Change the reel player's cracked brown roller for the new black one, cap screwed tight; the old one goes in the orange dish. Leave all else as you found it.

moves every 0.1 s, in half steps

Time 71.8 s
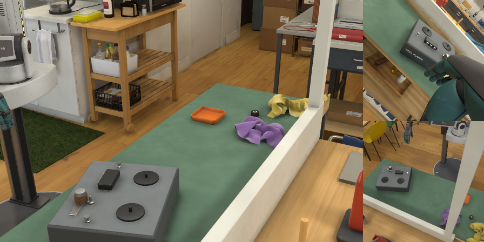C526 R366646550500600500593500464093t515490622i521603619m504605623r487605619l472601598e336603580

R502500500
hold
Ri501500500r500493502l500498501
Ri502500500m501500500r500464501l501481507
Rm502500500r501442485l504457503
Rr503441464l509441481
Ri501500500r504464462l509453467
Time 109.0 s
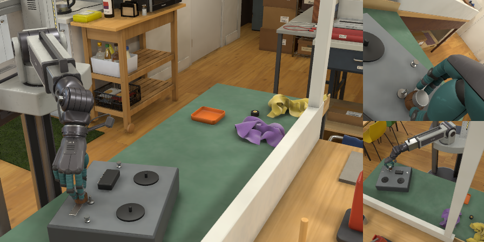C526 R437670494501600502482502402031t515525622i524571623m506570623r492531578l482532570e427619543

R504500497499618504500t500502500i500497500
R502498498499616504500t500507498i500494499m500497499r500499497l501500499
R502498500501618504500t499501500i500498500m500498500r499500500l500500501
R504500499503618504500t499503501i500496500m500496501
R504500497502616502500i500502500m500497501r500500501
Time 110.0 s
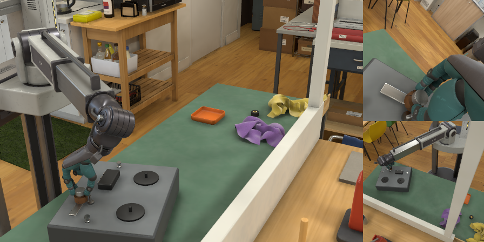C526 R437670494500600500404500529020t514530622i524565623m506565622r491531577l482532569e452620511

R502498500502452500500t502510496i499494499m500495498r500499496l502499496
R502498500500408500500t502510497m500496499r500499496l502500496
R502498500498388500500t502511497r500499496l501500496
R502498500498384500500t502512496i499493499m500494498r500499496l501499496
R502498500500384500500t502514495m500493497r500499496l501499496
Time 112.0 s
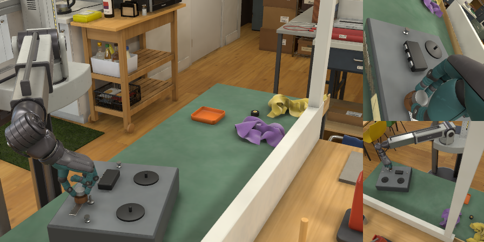C526 R437670494500600498577501563018t516531622i524564623m506564623r492528564l483531556e412619498

R504498499504416501500t499506498i499497499m500498499r500500499
R504498499504462501500t500499500i500499500m500499500r500500501l500500501
Ri500500499m500501500r499500500l499500500
R502498502502498502500t500499500i500501500r500500499l501500500
Rt500499500m500501500r500500499l501500500
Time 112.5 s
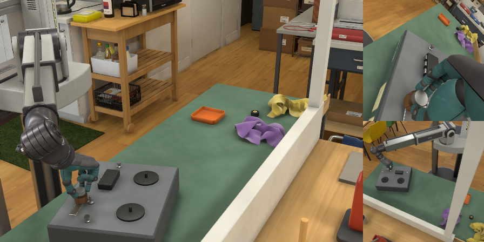C526 R437669493500600499547500588022t516529622i524566623m506565623r492528565l483531556e420619491

Rt500498500i500502500m500502500
Rt500496500i500503500m500504500
Rt500497500
Ri500502500m500503500r500500503l500499505
Rr499502507l499500509
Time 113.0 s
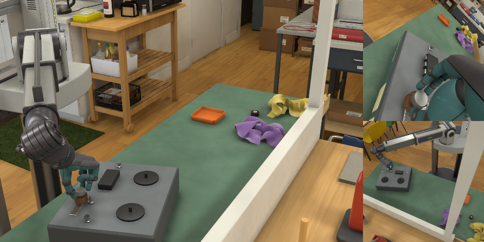C526 R437669494500600500547500588029t515525622i524569623m506570623r492528567l483530559e420619491

R502498500500504500500i500501500r499502507l499500506
R502496500500520500500r500501504l500501508
R502496500500562500500r500501503l500501506
R502498502500600500500r500501503l500501506
R502500502500616500500r500501503l500501502
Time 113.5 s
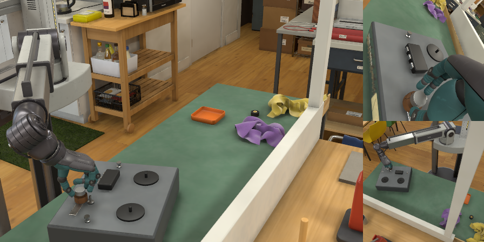C526 R437669493499600500586501550030t515525622i524570623m506570623r492531576l482531569e411619498

R502500502498616500500r500501503l500501502
R502500502498616498500l500501502
R502498502498618498500
R502498502498618500500
R502500502498616500500
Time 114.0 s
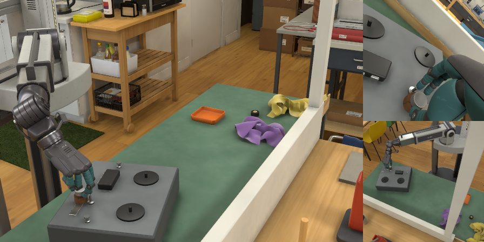C526 R437669494499600502583502444030t516525622i524570623m506570623r492532578l482532570e405618526

R502500502496614501500
R504500501496612503500
R504498501498610502500
R504498499498610502500
R504500499496612503500
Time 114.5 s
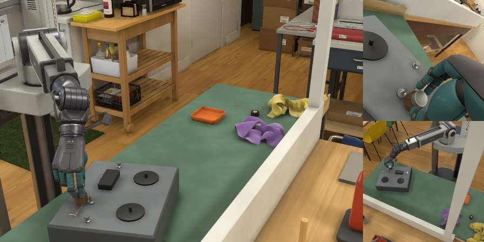C526 R437669494501600502490502400030t516525622i524570623m506570623r492532578l482532570e422618543

R504500499497616505500t499501500i500499500m501499500
R504500499499616504500t500503500r500500499
R504498497501618504500t500508498i499497500m500496499r500499497l501500498
R502500498501618504500t500502500i500498500m500498500r500500499l501500500
R502500498500616502500t500503500i500496500m500496500
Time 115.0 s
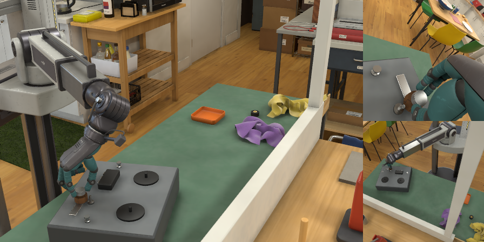C526 R437669494501600499406501465023t515529621i524567623m506567622r492531577l482532569e446619531

R502500498502616502500t500497501i500496500m500496501r500500501
R502500500504608501500i500496500m500496500
R502500500502570502500t500501500i499500500m500499500
R502500500502530502500t501508498i499497499m500497498r500499498l500500499
R502500500502506502500t501513496i499494498m499494497r500499496l501499497
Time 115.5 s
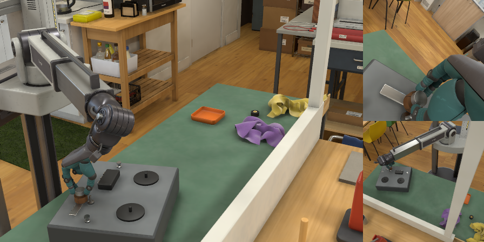C526 R437669494500600499405501530020t515530622i523565623m506565623r492531577l482532569e452619511

R502498500502488502500t501510497i500495499r500499496l502499496
R502498500502446500500r500499496l502499496
R502498502500404500500i499495499r500499496l502499496
R502498502498388500500r500499496l501499496
R502498502498382500500t500511497i499494499r500499496l501499496
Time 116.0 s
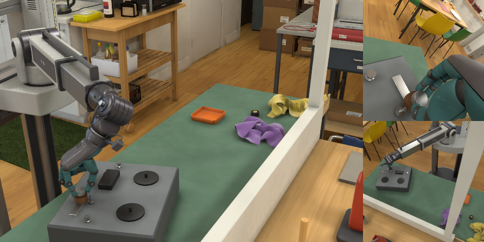C526 R437669494500600501409501459019t516531621i524565623m505565622r492529572l484530562e449619526

R502498500500382500500t500513496i499493498m501494498r500499496
R502498500498382500500r500499496l500500498
R502498500498384498500r500499496l500501498
R502498500498382498500i499494499m500493498r500499496
R502498500498384498500r500500496l500501499
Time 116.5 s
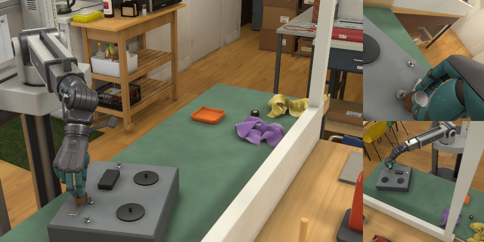C526 R437669494499600502487501401019t514531622i524564622m507565623r492528567l483530558e427619543

R502496500497388496500
R502498500499392496500
R502498498500388498500
R502498498500386498500t503513495r500500497l501500499
R502498498501384496500
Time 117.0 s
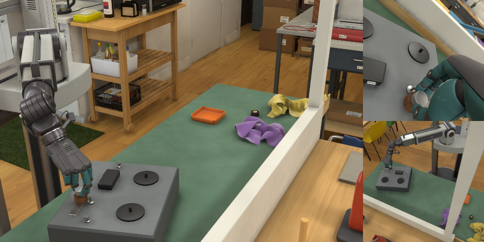C526 R437669494498600499581501441019t514531621i524564623m507565623r492528565l483531557e407618531

R502498498501382496500
R504500497502384498500
R504500497504384499500
R504498497504384499500
R504498499502382500500
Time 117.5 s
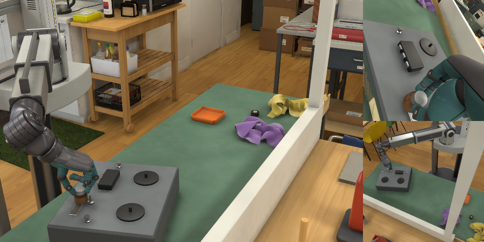C526 R437668494500600498583501556018t515531621i524564623m507564623r493528564l483531556e408618502

R504498499502384500500
R504496499504422501500
R504494499504464501500
hold
Rt501511497m499495498r499501499l500500501
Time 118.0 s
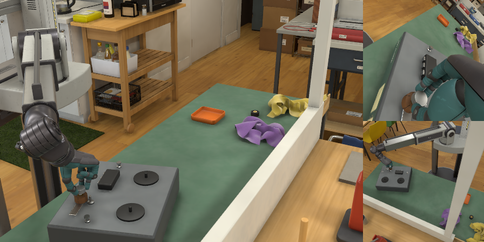C526 R437668493501600500547500588018t515531621i524564623m506564623r493528564l483531556e420618491

Rt501509498i499495499m500496499
hold
hold
R502492502500504500500i499495499m500496498
R504484501500510500500
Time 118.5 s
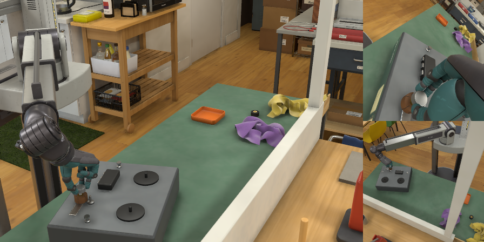C526 R437666494500600500549500587019t515531622i524564623m507565623r492529564l483531556e420617491

R510488501500528500500
R516496502500548500500
R520498501500566500500t501510496m500495498
R525498502500576500500t501512496i499493498m499494498
R527500502500582500500t501513496m499493498
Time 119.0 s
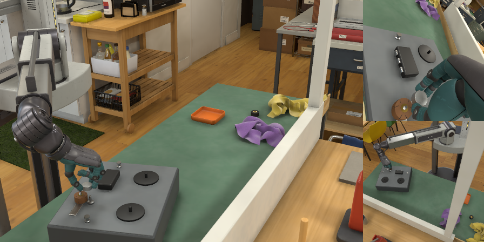C526 R442665494500600500584500555019t515531621i524564623m506565623r492529564l483531556e414616499

R527500502498584500500
R527498502498582498500
R527498504498582498500
R525500504498582500500
R527500502498582500500
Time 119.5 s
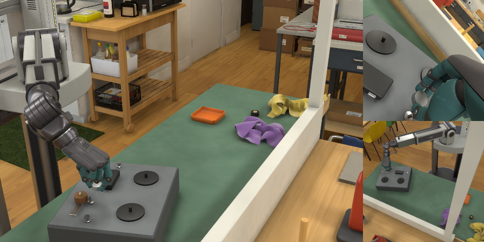C526 R449666495499600501596501471018t515531621i524564623m506564623r492529564l483531556e413616520

R527498502498582500500
R527498502498584500500
R527502502498582500500
R527508502498580500500
R518526501496558501500
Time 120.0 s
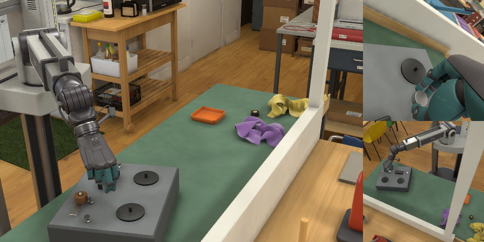C526 R455667495500600501550501413018t515531621i524564623m506564623r492529564l483531556e426616538

R510546501496532501500
R504544501498514500500
R502528502t501509497i499495499m501496498
R502514500500502502500t500504499i500498500m500498499r500500499
Rt500499500i500501500m499500500r500500499
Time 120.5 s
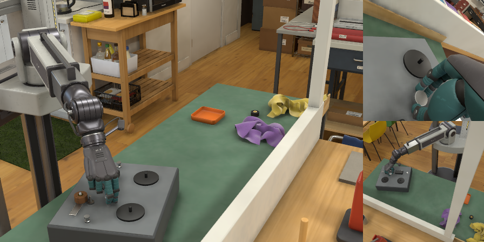C526 R456675495500600500541500409020t515530622i524565623m506565623r492529564l483531556e429624541

Rm499500500r499500500
Ri500501500m500501500r499500500
Rt500499500i500501500r500500499
Rt500498500i500502500m500502500r500500499
Rt500494500i500505500m500506500r500500503l500500502
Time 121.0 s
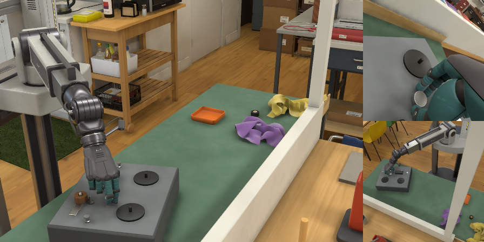C526 R456675495500600500541500409024t515528622i524567623m505567623r492529565l483531556e430624541

Ri500505500r500499505l500500505
Rm501504500r500502509l500501510
Rm501501500l500501506
Rr500501504
Rr499501503l500501502
Rr499501504l500501506
